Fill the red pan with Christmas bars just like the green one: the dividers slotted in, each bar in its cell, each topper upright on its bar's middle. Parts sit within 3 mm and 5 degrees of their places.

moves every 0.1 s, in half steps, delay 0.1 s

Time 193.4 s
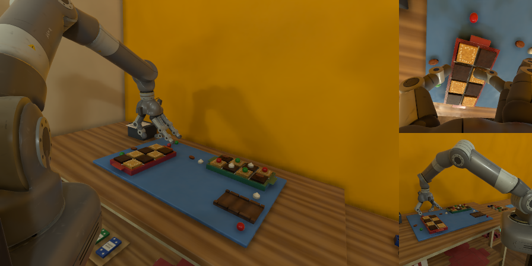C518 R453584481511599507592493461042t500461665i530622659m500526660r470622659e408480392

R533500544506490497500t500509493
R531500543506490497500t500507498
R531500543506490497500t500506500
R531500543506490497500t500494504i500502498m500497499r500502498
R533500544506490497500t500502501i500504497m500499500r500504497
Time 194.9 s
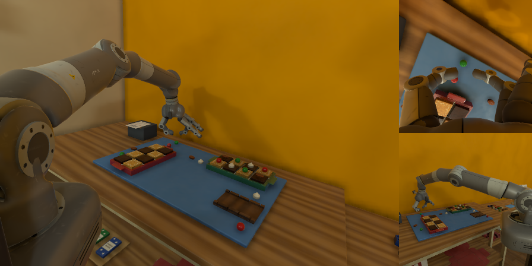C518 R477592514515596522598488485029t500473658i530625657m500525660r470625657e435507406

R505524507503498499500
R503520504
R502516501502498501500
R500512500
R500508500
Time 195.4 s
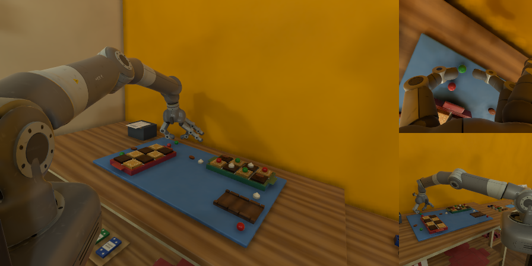C518 R478597515515596524598488487029t500473658i530625657m500525660r470625657e436510407

hold
hold
R500500500
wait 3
R498508499
R497516498
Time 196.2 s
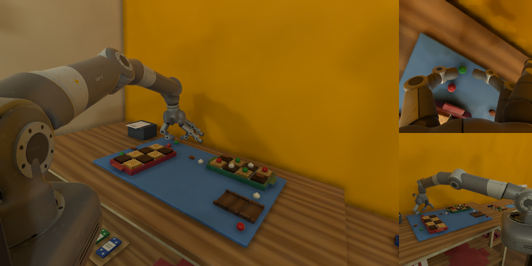C518 R478598515515596524598488486029t500473658i530625657m500525660r470625657e436511407

R497518501
R499516502
R501514498
R501510498
R500506500
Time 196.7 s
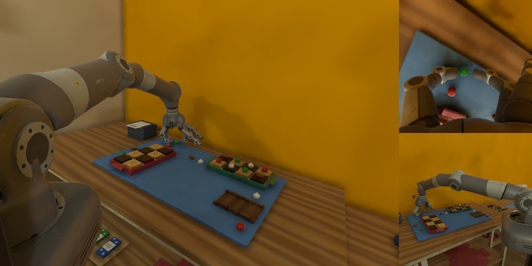C518 R477602515515596524598488486029t500473658i530625657m500525660r470625657e436513407

R500504500
R500502500
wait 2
Rt500504500m500495500
hold
Rt500504500m500495500
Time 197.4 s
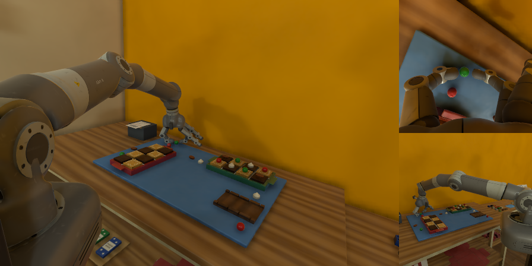C518 R477603515514596524598489486023t500475658i530625657m500521660r470625657e436513407

Rt500503500m500495500
Rt500503500m500495500
Rt500503500m500495500
Rt500499499m500499499
Rt500500499i500495504m500498498r500495504
Ri500493506r500493506
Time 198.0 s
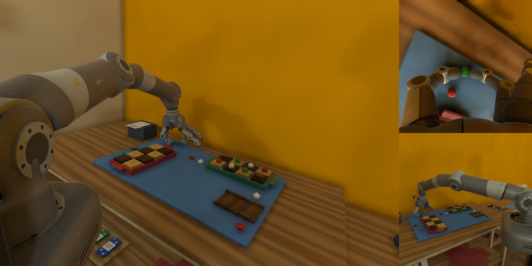C518 R477603515515596524598488486017t500477658i530625657m500517660r470625657e436513407

Rt500502499i500493506m500497499r500493506
Ri500492506r500492506
Rr500493505
Rt500502500i500495504
R500490500i500496502r500497502
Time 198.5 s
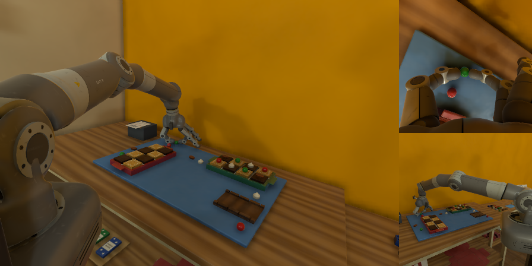C518 R477603515515596524598488486016t500477657i530614665m500517660r470613666e436513407

R500474500
R495456488
R488442468e459428484
R482444451
R477462434
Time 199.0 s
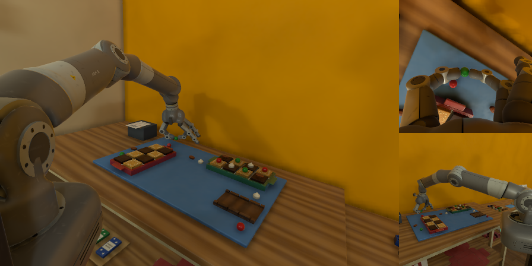C518 R476592510515596525598489487016t500478658i530610667m500517660r470612667e428499404

R476478425
R470486414
R464492404498498499500
R462498396
R462502392
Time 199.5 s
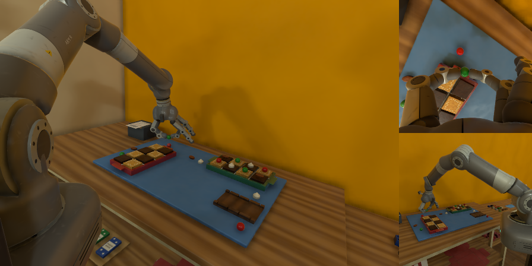C518 R467588487515596525599488488016t500478658i530610667m500517660r470612667e415474390

R465506400497500501500
R469508416
R478514442
R489522466
R496520486
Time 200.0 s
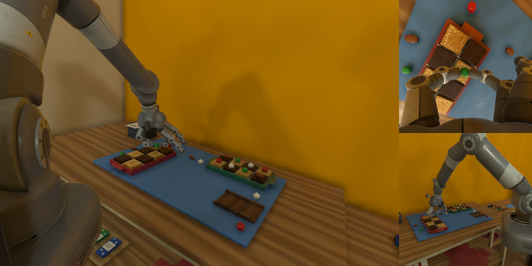C518 R459590464514596525599488488016t500478658i530610667m500517660r470612667e411463379

R500512496
hold
R500500500
hold
hold
hold
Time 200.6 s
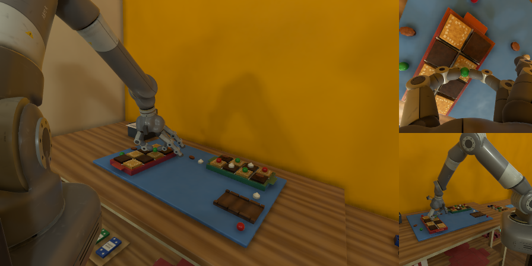C518 R459592463514596524599488488016t500478658i530610667m500517660r470612667e411463380

R501504503
R501510503500498500500
R500512500
R500510500
R498506499
R500504500
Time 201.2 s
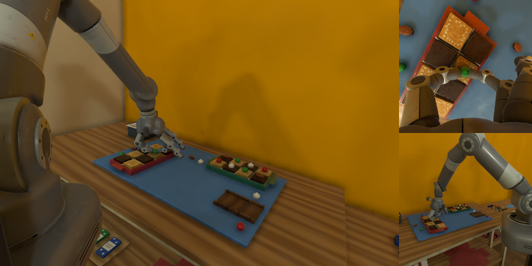C518 R459595463514596524599488489016t500478658i530610667m500517660r470612667e412465381

R500504500
hold
hold
Ri500500501r500499501
Rt500501500i500500501m500499500r500499500
Rt500499500i500499500m500501500r500500499
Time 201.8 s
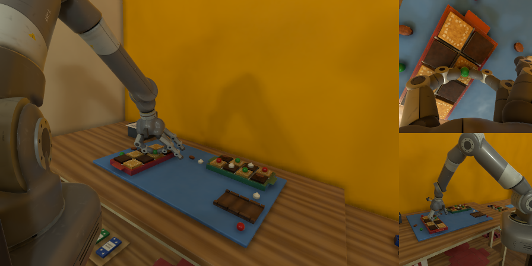C518 R459595463514596524599488489016t500478658i530611667m500517660r470611667e412465381

Rt500497500i500499500m500502500r500501499
Rt500496500m500503500
Rt500496500m500504500
Rt500496500m500503500
hold
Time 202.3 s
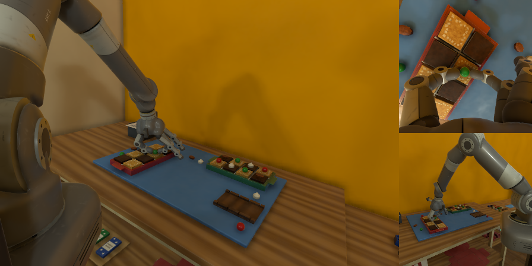C518 R459595463514596524599488489023t500475657i530610668m500521660r470612666e412465381

Rt500497501
hold
hold
hold
hold
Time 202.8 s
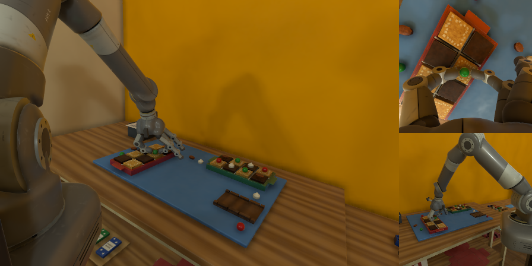C518 R459595463514596524599489489026t500473657i530610668m500522660r470612666e412465381

R497486501500498500500t500496501i500507495m500503500r500505496
R493472501498494499500i500510494r500508494
R478472502496482500500t500500501i500509494m500503500r500509494
R465482505495472502500t500502500i500508494r500506496
R459492507493464501500i500504496r500505496
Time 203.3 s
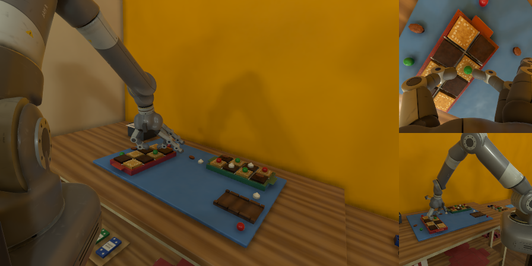C518 R454590464511597524599489502031t500471658i530619662m500525660r470622659e412462379

R456496505491460500500
R456496505490458501500i500505496r500504496
R458496506490458501500
R462498506491458500500r500504496
R460500505492458498500r500503497
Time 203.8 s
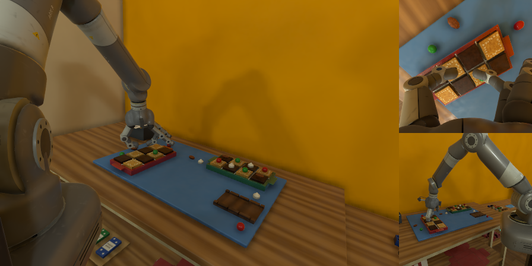C518 R442589465503598518590490542030t500472658i530624657m500525660r470622660e415461379

R460502505492458498500
R460502505492458498500
R460502505493458496500
R459504504493458496500r500503497
R456508505493460496500
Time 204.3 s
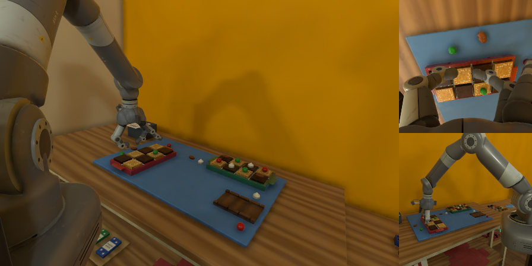C518 R430590467500599511565492576030t500472658i530625657m500525660r470621661e415463381

R458512506494460494500
R462518506494464494500r500503497
R469524506496470495500
R483528502497480496500r500503497
R491524500499488497500r500503497
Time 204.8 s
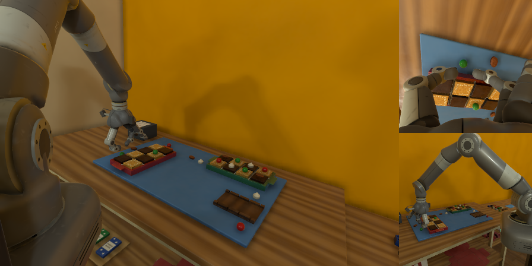C518 R421596468503600506538493592030t500472658i530625657m500525660r470618662e413468384

R498516499r500506494
R500506500
hold
hold
R500500500
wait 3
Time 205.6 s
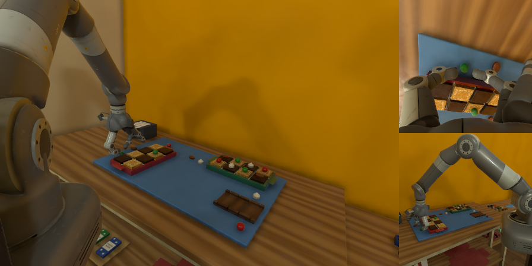C518 R421598468503600506536493593030t500472658i530625657m500525660r470619662e412469385

R504508500
R507516499
R504518500e496510507
R500516500e494510506
R500514500e497508505
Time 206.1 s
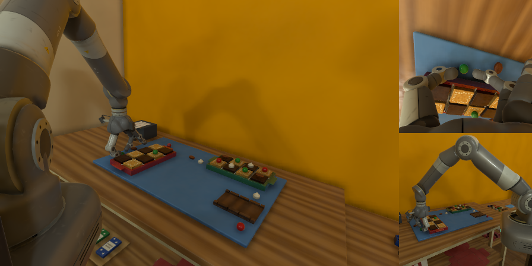C518 R422601468503600506536493593030t500472658i530625657m500525660r470619662e412471387

R500512500
R500506500
R500504500
hold
hold
Rt500504500m500496500
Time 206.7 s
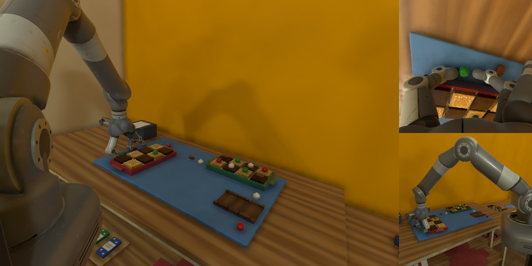C518 R422603468503600506536493593029t500472658i530625657m500525660r470619662e412472387

Rt500505500m500495500
Rm500495500
Rt500504500m500495500
Rm500495500
Rt500503500m500495500
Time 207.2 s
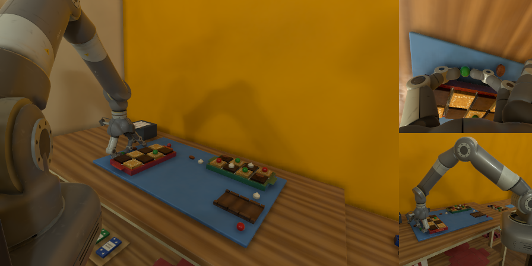C518 R422603468503600506536493593018t500478658i530625657m500518661r470619662e412472387

Rt500499499i500498501m500498498r500505495
Rt500500499i500495504m500498498r500502498
Rt500502499i500493506m500496498r500501500
Ri500494505m500497499r500499500
Ri500493505
Ri500493505r500497502
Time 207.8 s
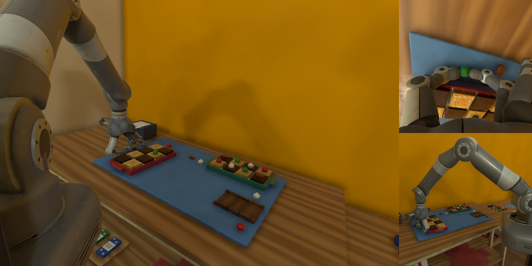C518 R422603468503600506536493593017t500478658i530618663m500517660r470617663e412472387

Ri500494504r500494504
R500496500
R500482500500498500500
R501464498500494500500
R506448497500480500500
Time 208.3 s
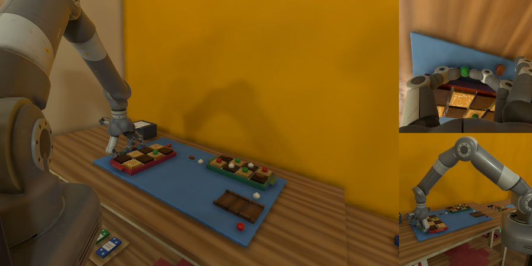C518 R422601468503600506535493593016t500478658i530611667m500517660r470611667e412470386

R518440492500468500500
R537450484500460500500
R551466474500454500500
R560486472500458500500
R556504474498466499500
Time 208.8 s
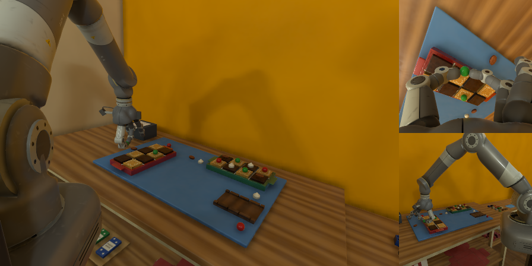C518 R431588464501600508500492600016t500478658i530611667m500517660r470611667e424459379

R536520481497478501500
R517526491497488501500
R506518497500494500500
R503508499
hold
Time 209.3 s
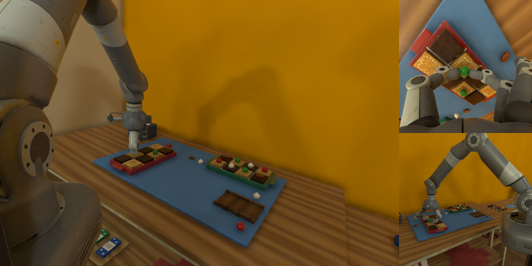C518 R438593460499600507484493599016t500478658i530611667m500517660r470611667e428460380

hold
hold
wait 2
R501504503
R500510504
R500512504
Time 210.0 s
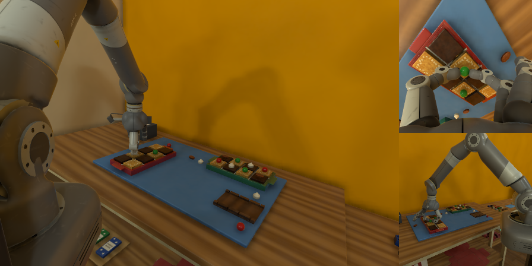C518 R438593460499600507485493599016t500478658i530611667m500517660r470611667e428461381

R499510502
R501506498
R501504498
R500502500
hold
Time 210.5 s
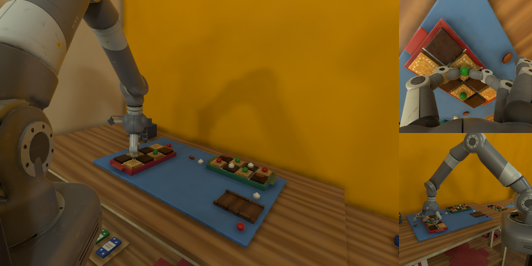C518 R438596460499600507485493599016t500478658i530611667m500517660r470611667e428462382

R500500500
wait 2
Rt500501500m500499500
Rt500501500m500499500
Rt500498500m500501500
Rt500497500m500503500
Rt500495500m500504499
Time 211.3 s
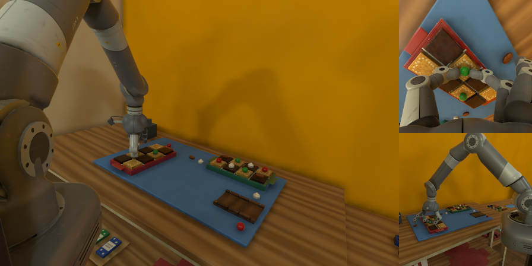C518 R438596461499600507485493599018t500477658i530611667m500518660r470611667e428462382

hold
Rt500499500i500504497m500503500r500504498
hold
Ri500505497r500504497
Ri500503498r500502498
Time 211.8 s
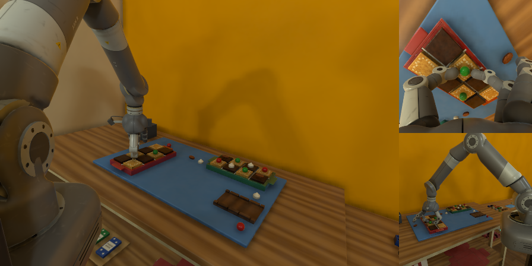C518 R438596461499600507485493599026t500474658i530614665m500522660r470615665e428462382

hold
Ri500503498r500503497
hold
R502492501t500498500i500504497m500503500r500505497
R506476501i500504497r500505497
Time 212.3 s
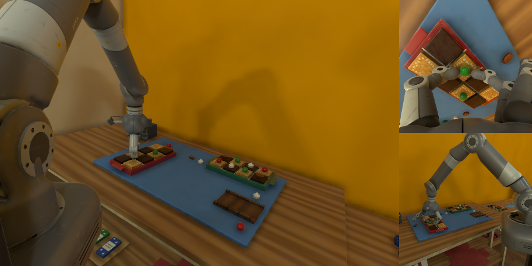C518 R438595461499600507485493599026t500474658i530619661m500523660r470620661e428462381

R527470501500502500500i500504496m500503500r500504497
R558478503498506499500i500503497r500502498
R587488505497508501500i500501498r500502498
R604494506497510501500i500503497r500504497
R612496508497512501500i500503497
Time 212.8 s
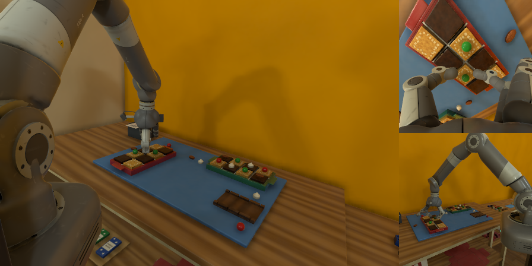C518 R456590462500600506490494599031t500472658i530619662m500526660r470623659e436461381

R613500506497514501500i500503497r500502498
R615502507498514499500i500503497
R615500507498514499500i500506494
R613502506498514499500
R612508505498512499500
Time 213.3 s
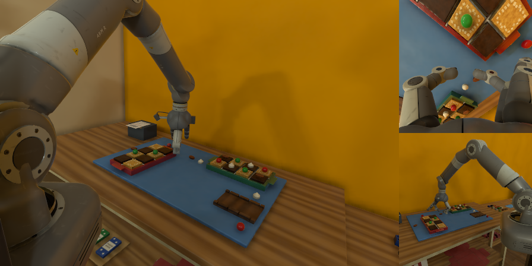C518 R488590464500600503504497600031t500472658i530618663m500526660r470625657e451469386

R602516507497510501500
R584524506498508499500
R557530505500506500500
R527530501
R511524501
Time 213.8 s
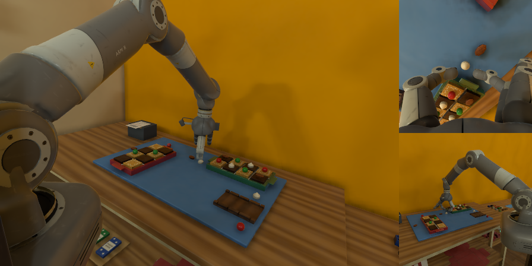C518 R508597465499600501510499599031t500472658i530619662m500526660r470625657e462480390

R502512501501500498500
hold
hold
R500500500
hold
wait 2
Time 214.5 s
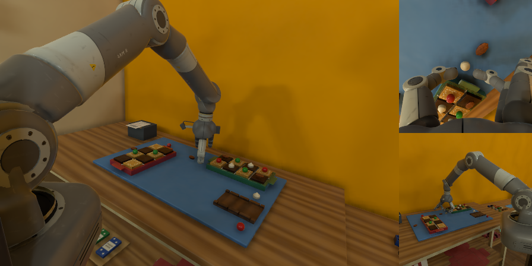C518 R508598465500600502510498599031t500472658i530619662m500526660r470625657e462481391

R501508503
R500516504e495512509
R499518502
R499516502
R500514500
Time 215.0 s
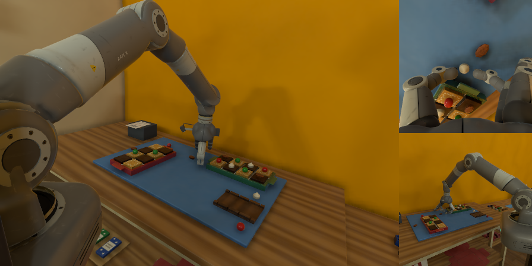C518 R508602465500600502510498599031t500472658i530619662m500526660r470625657e462483392

R500512500
R498508499
hold
hold
R500502500
hold
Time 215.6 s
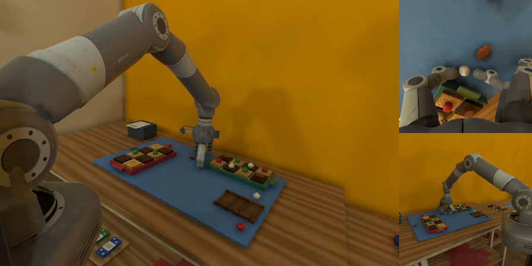C518 R508604465500600502510499599031t500472657i530619662m500526660r470625657e462484393

hold
Rt500504500m500495500
hold
Rt500504500m500495500
Rt500503500m500495500
Rm500495500
Rt500503500m500495500
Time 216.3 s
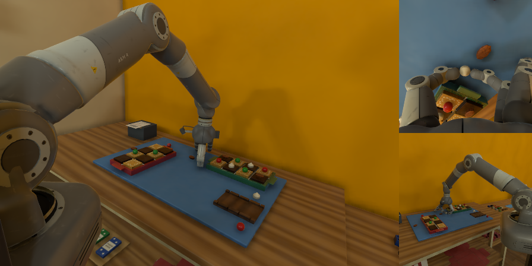C518 R508604465500600502510498599020t500476657i530619662m500519660r470625657e462484393

Rt500499500m500499500
Rt500500499i500504497m500498499r500497503
Ri500501499r500493506
Rt500502500i500499500m500497499
Ri500497502
Ri500494504r500495503
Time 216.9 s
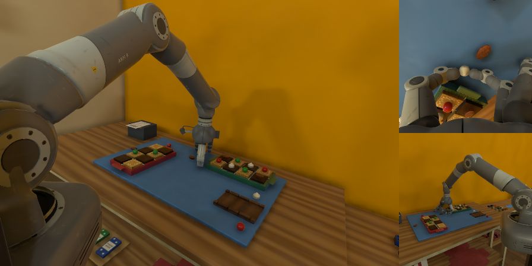C518 R508604465500600502510498599018t500476657i530619662m500518660r470619662e462484393

Ri500493505m500497499r500495504
R500494500i500493505r500494504
R498478499r500494504
R491460500
R476446502
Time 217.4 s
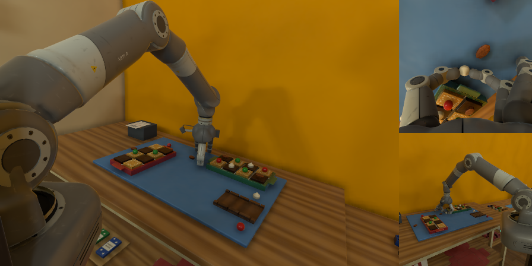C518 R508600465500600502510498599018t500477658i530612667m500517660r470612667e461481391

R449444506
R420456508
R401470513
R394484514
R390494512
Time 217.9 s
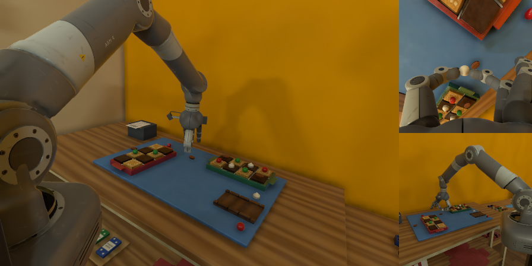C518 R488589468500600502510498599018t500477658i530611667m500517660r470611667e448471389

R390498512
R392500513
R395504512
R404506512
R417508509
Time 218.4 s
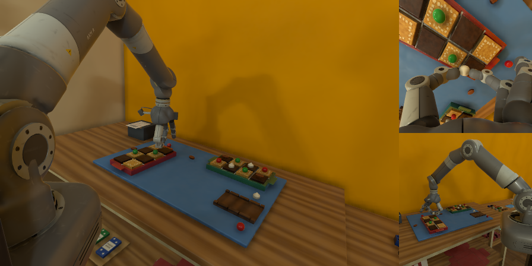C518 R458589471500600502511498599018t500477658i530611667m500517660r470611667e433469388

R441514506
R468520505
R486518501
R496510500
hold
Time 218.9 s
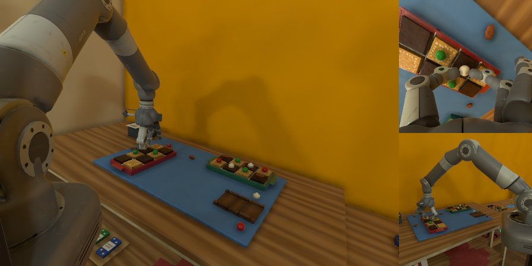C518 R447593472500600501511499599018t500477658i530611667m500517660r470611667e429471390

hold
hold
R501502498
hold
R500500500
hold
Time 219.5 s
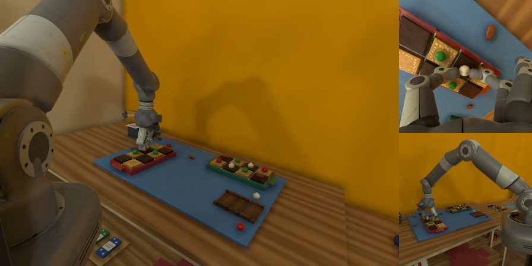C518 R447593472500600502510498599018t500477658i530611667m500517660r470611667e429471390

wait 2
R500504500
R502508501
R502510501500502500500
R500508500
R498506499
